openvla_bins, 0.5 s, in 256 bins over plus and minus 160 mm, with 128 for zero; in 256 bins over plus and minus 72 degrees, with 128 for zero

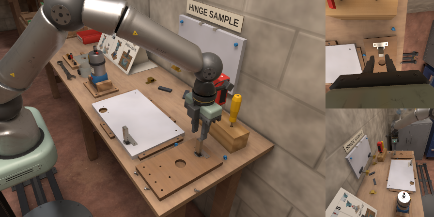R 114 74 779, -1 81 59, 56 49 -67, 31. Camera 624, 1 -81 -58

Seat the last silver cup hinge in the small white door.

130 132 129 128 128 128 72
